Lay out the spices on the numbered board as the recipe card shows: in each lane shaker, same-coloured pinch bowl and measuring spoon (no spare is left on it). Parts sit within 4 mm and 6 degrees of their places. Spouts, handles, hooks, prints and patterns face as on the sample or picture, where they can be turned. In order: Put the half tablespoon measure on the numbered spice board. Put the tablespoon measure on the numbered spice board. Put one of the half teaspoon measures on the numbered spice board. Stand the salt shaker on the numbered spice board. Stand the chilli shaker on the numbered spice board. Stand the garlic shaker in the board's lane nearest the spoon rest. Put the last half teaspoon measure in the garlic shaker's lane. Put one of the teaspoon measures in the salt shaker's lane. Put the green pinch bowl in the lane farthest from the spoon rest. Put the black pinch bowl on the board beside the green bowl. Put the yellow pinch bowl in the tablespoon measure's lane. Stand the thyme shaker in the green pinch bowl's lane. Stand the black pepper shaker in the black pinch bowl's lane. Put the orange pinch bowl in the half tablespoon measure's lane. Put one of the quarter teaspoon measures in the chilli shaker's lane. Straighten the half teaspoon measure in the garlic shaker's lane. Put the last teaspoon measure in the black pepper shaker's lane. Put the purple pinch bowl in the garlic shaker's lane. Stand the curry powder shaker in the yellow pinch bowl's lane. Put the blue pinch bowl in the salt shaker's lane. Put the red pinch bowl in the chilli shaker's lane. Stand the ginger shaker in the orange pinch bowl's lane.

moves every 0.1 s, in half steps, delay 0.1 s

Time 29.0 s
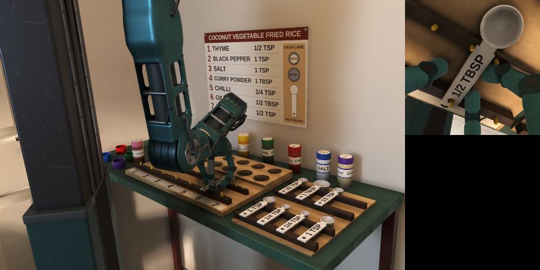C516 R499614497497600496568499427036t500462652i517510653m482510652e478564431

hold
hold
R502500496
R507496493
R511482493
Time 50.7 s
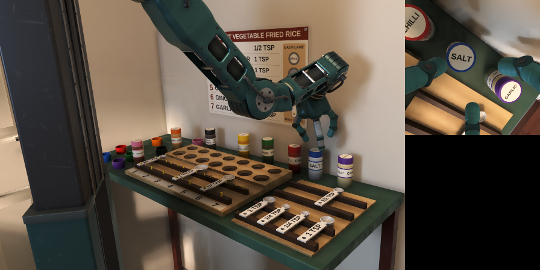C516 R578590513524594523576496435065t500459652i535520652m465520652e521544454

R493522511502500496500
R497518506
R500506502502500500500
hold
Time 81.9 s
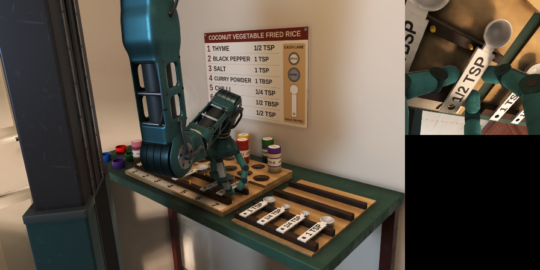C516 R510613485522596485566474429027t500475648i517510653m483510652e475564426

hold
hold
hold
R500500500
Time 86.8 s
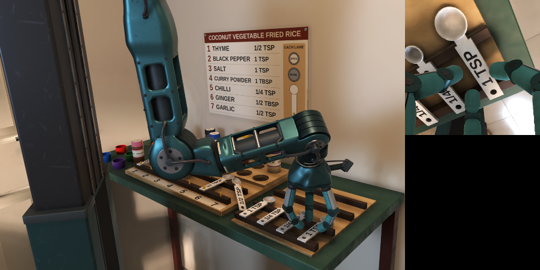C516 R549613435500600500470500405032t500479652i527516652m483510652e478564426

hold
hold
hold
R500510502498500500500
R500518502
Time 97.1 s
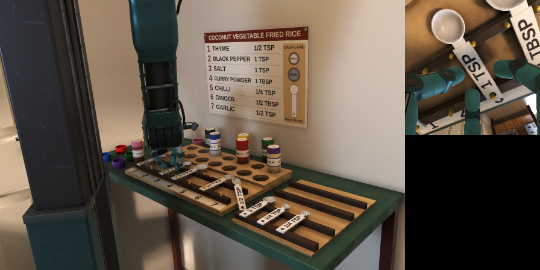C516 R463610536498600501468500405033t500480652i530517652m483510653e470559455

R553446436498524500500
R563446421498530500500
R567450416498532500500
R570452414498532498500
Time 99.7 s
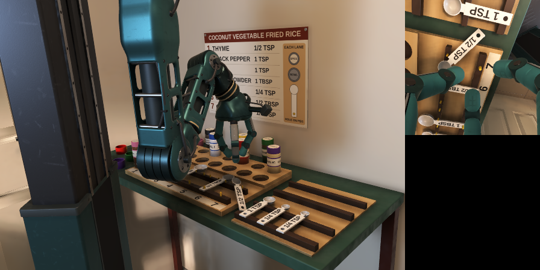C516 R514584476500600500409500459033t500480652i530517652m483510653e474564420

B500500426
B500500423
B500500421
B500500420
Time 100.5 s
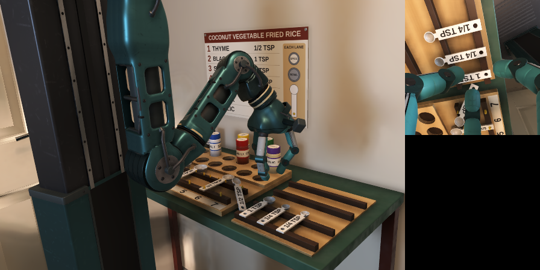C516 R531584444500600500400500505033t500480652i530517652m483510653e469564412

B500500432
B500500438
B500500445
B500500453
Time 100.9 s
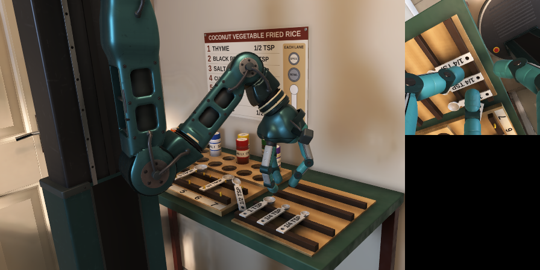C516 R533584428500600500403500526033t500480652i530517652m483510653e466564409

B500500461
B500500469
R501500501 B500500479
B500500488
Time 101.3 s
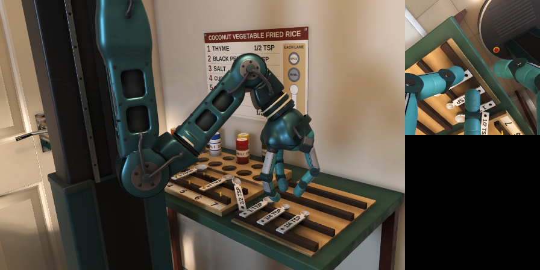C516 R533584418501600500407500537033t500480652i530517652m483510653e464564408

R500500503 B498500497
B492500500
B483500501
B473500501
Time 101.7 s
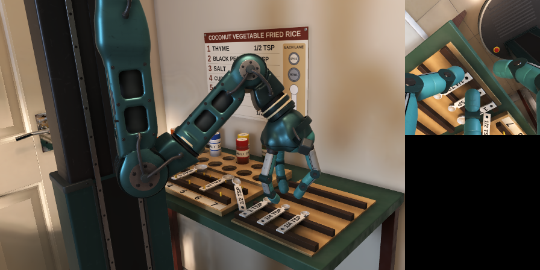C516 R533584417500600500408500539033t500480652i530517652m483510653e464564409

B464500501
B456500501
B449500501
B443500501
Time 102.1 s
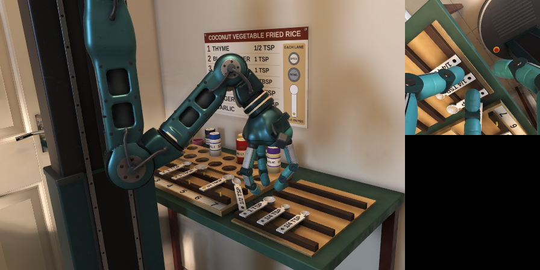C516 R524584429500600500408500539033t500480652i530517652m483510653e455564421

B438500500
B434500500
B432500501
B432500501
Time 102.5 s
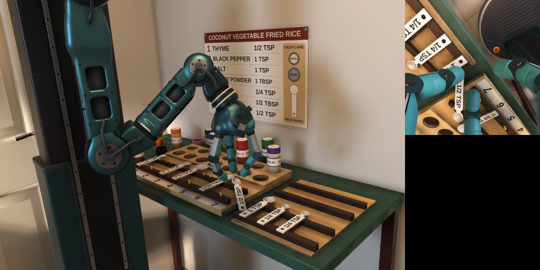C516 R508584451500600500408500539033t500480652i530517652m483510653e439564442

B432500501
B434500501
B438500501
B443500501
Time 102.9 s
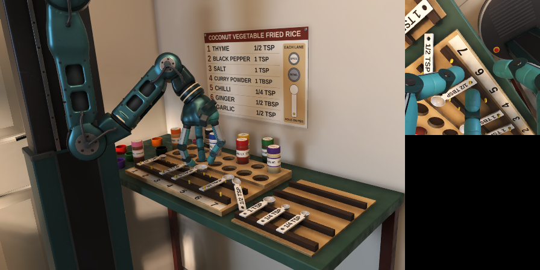C516 R489584475501600500408501539033t500480652i530517652m483510653e421564466

B448500501
B455500500
B463500500
B471500500
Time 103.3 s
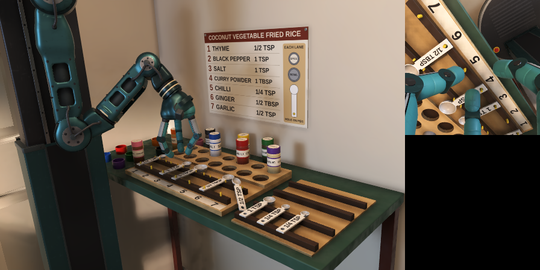C516 R475584494501600500408501539033t500480652i530517652m483510653e407564484

B480500501
B491500500
B498500504
B501500513
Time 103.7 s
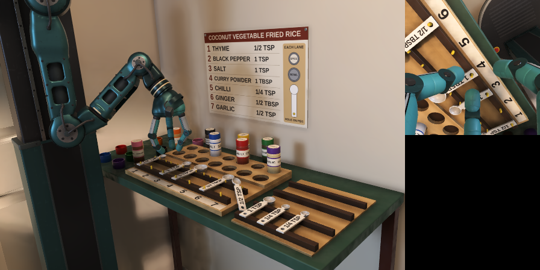C516 R469584502501600500408501538033t500480652i530517652m483510653e401564491

B500500527
B500500540
B500500552
B500500561
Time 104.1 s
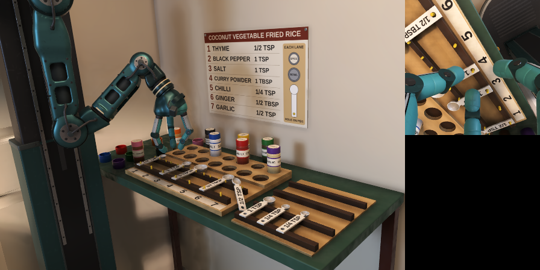C516 R470584506500600500405500532033t500480652i530517652m483510653e402564492

B500500567
R502500499 B500500572
B500500574
B500500574
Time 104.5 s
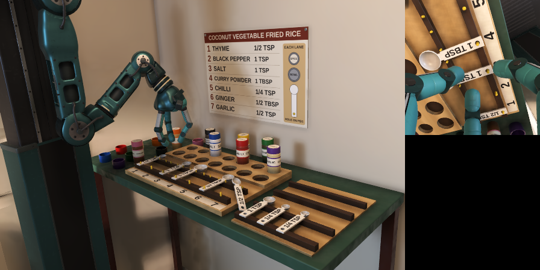C516 R469584522501600500401501512033t500480652i530517652m483510653e405564494

B500500571
B500500566
B500500558
B500500549
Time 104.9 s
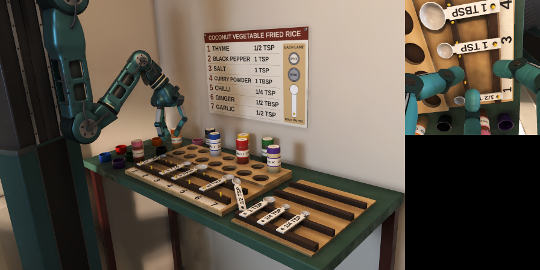C516 R464584539501600500400501490033t500480652i530517652m483510653e408564498

B500500537
B500500524
B500500511
R499500498
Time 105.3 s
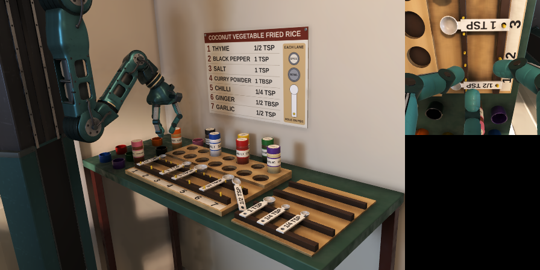C516 R460584547500600500402501479033t500480652i530517652m483510653e409564500

hold
hold
hold
hold
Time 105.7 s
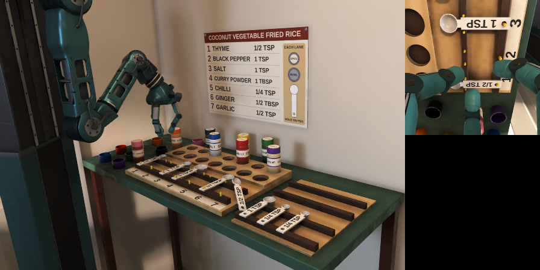C516 R460584547500600500402500478033t500480652i530517652m483510653e409564500

R490490509
R478482520500502500500i495497500
R461488539500504500500i490494500
R443502558500504500500
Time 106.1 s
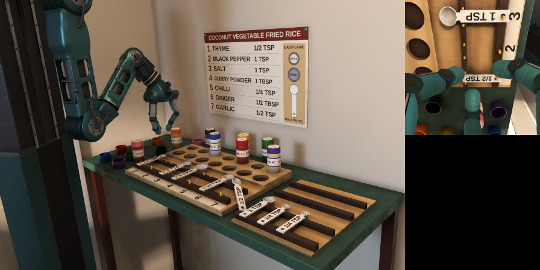C516 R456582550501600500402501479031t500480652i528516652m483510653e410564501

R428514574500504500500m500500499
R418524581500506500500t500504498i498499498m505497497
R414530584501506502500t500499500i496498500m500500499
R414532584501506502500m499501501
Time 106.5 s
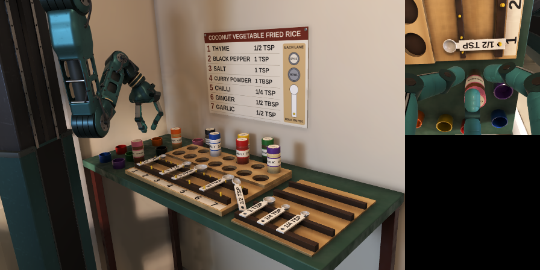C516 R440586566501600500401501483022t500482651i520512651m485509651e412564507

R416536584501506502500t500498501
R421540578501506502500m498501501
R430548566501506502500
R441558550502506501500
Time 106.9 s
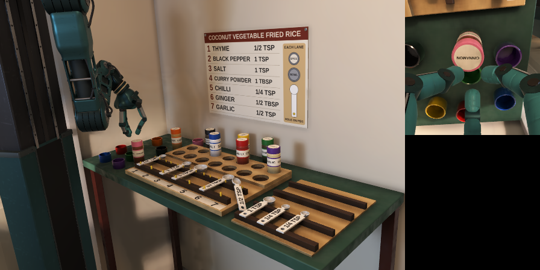C516 R422594584501600499401501488023t500480652i517510652m483510653e410562520

R455568534502504501500
R469568523501504502500
R482556511
R491538506
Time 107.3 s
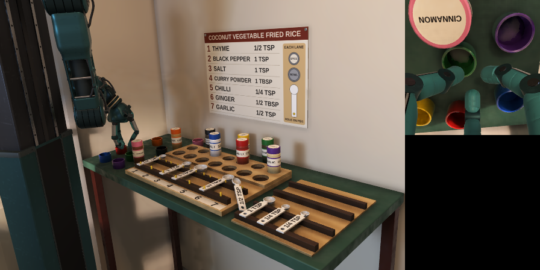C516 R413608591501600499400501491023t500480652i517510652m483510653e407561525

R498520501
R500506500501500502500
hold
hold
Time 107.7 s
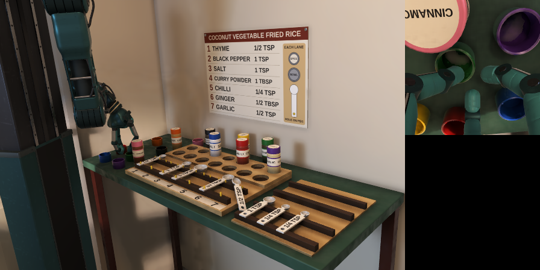C516 R413612591500600500400500491023t500480652i517510652m483510653e407561525

R500510500t500502500i498499500m503498500
R500522500502500499500t500505500i496498500m505497500
R500526500
R500520500t500505500i496498500m505497499
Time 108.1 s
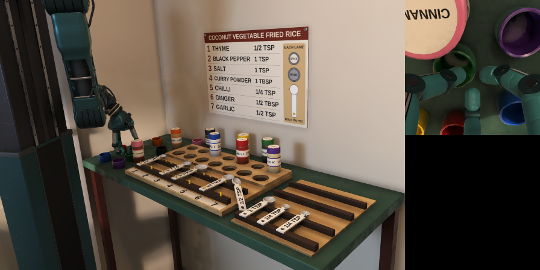C516 R413615591500600500400500491017t500483652i515509652m486508653e407561525

R500510500t500505500i496498500m505497499
Ri496498500m505497500
Rt500505500i496498500
R500500500t500505500i496498500m502499500
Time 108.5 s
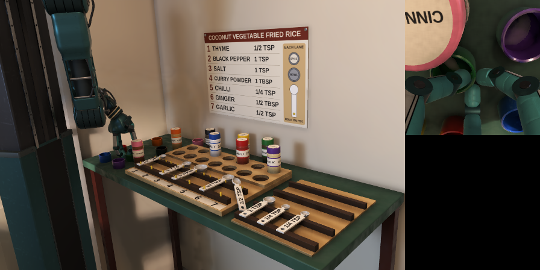C516 R413617591500600501400500491007t500488652i511506652m491505653e407561525

Rt500499500i498499500m499500500
Rt500505497i494496496m508496496
Rt500510494i487493492m515492491
Rt500515492i484491489m519489488
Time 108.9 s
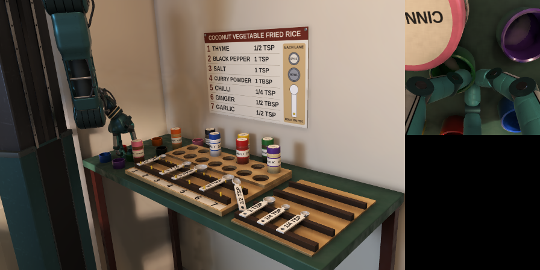C516 R413617591500600501400500491003t500489653i508505652m492505652e407561525

R500498500t500515492i487492491m517490489
R505484503i488493492m516491489
R514468505498502501500
R534456510498506501500m515490489
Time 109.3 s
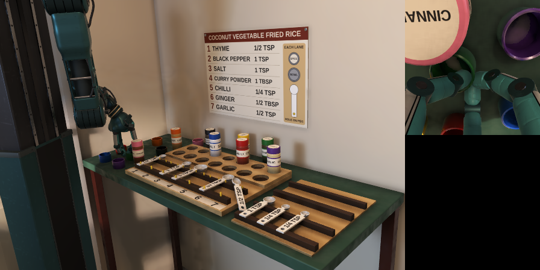C516 R413615592500600500400500491000t500490652i506504650m493504652e407561525

R555450515498510501500
R575454511498514501500m515490490
R586462505498514501500i489493493m515490490
R597474491498514499500i489493493m515490490
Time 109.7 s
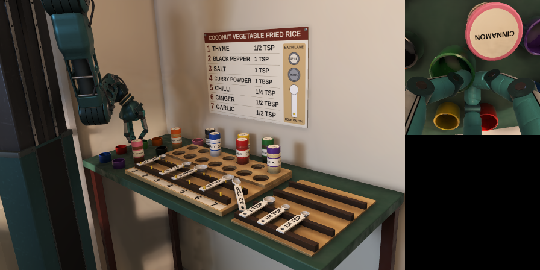C516 R427605594499600499400499500000t500490652i506504650m493504652e410559529

R602486478499516498500i489493493m515489490
R601496468502516499500i489493493m514489490
R600506462501514498500t500515491i489493493m514489489
R584516466501512498500i490493493m514489489
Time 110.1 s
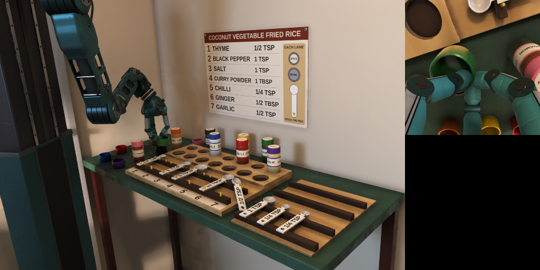C516 R449603589499600499401499511000t500490652i506504651m493504652e416559529

R561524474501510498500i490492493m514489489
R535528485t500514492i490492493m514489490
R516526492499502498500i490492493m514488490
R503516497i490492493m514488490
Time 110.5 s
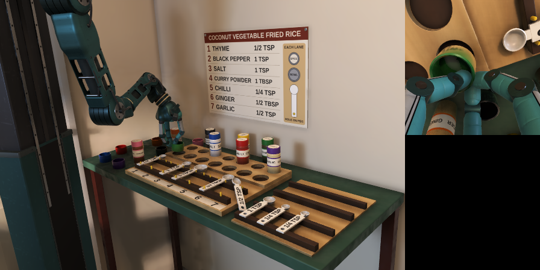C516 R460608584499600500401500517000t500490652i506504651m493504652e420560526

R500504500i490492493m514488489
Ri490492493m514488489
Ri490492493m513488489
Ri490492493m513487489
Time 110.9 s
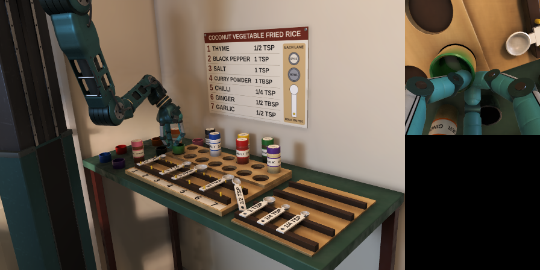C516 R461609584500600500401500517000t500490652i506504651m493504652e420560526

R498502501502500491500t499515492i491492494m513487490
R496506501504500484500i491492494m513487490
R496508501503500489500i491492494m513487490
R498510501t499515491i491492493m513487489
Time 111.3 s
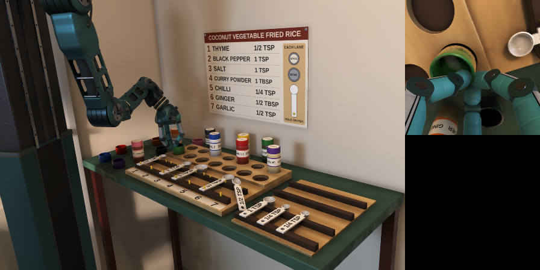C516 R460610584507600501402506517000t500490652i506504651m493504652e419561524

R500510500t499515491i491492493m513487489
R500512500t499515491i491492494m513487490
R500512500t499515491i492492494m513487489
R500508500t499515491i492492494m513487489
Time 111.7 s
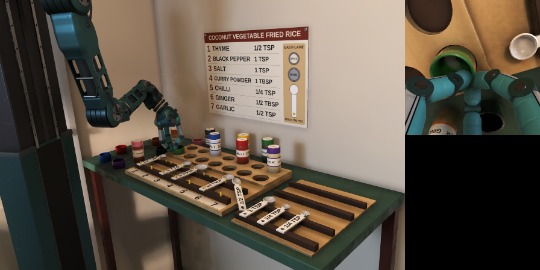C516 R460613584507600501402507517000t500490652i506504651m493504651e418561524

Rt499515491i492492494m513486489
Ri492492495m513486490
Ri492492495m512486490
Ri492492495m512486490
Rt500508496i496496497m507493495
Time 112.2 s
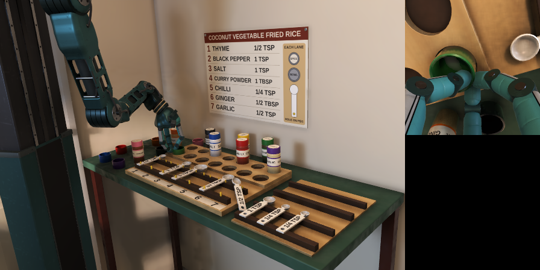C516 R460613584507600502402507517000t500490652i506504651m493504652e418561524

Rt500499500i500500499m501500500
Ri501500500m499500500
R500500500t500499500i501501500m499501500
R500492500t500499499i502501500m498501499
R499480502500502500500t500498500i503502500m498501500
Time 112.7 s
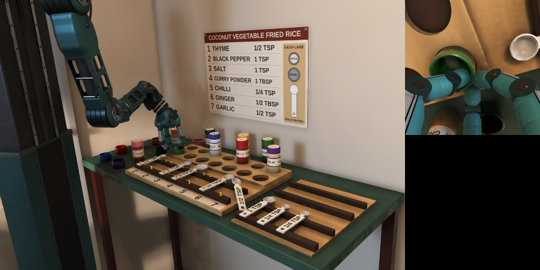C516 R460613584507600501402507517004t500487653i508505651m492505652e418561524

R491472515501510502500t500491500i509505501m491505500
R479470530501518504500t500486500i513508501m486508501
R466478546500528506500t500483500i517510502m483510501
R460488560500536508500t500482500i518510501m483510501
